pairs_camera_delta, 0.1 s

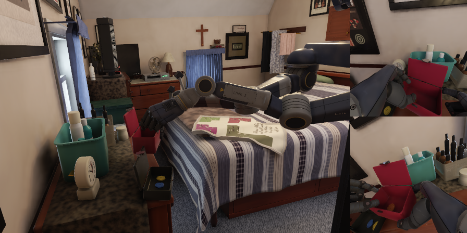R -100 76 916, -3 76 -65, -100 3 8, 80, tips 16 1 125, 23 101 126, 6 90 126, -10 43 56, -22 42 51. L -89 37 826, -44 67 59, 77 -5 63, 17, tips 15 -24 125, 16 -69 126, 6 -43 74, -10 -41 64, -22 -39 59. Camera 1365, -5 -95 -29

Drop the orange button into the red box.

R: position x=+0 y=-1 z=+0 rotation rx=-0.1 ry=+0.0 rz=+0.1 grip=-15 thumb thumb_x=+2 thumb_y=+35 thumb_z=-2 index index_x=+1 index_y=-8 index_z=+2 middle middle_x=+0 middle_y=-19 middle_z=-3 ring ring_x=+0 ring_y=+0 ring_z=+0 little little_x=+1 little_y=-1 little_z=+0 | L: position x=+0 y=+0 z=+0 grip=+1 thumb thumb_x=+0 thumb_y=+0 thumb_z=+0 index index_x=+0 index_y=+0 index_z=+0 middle middle_x=+0 middle_y=+0 middle_z=+1 ring ring_x=+0 ring_y=+1 ring_z=+1 little little_x=+0 little_y=+0 little_z=+0
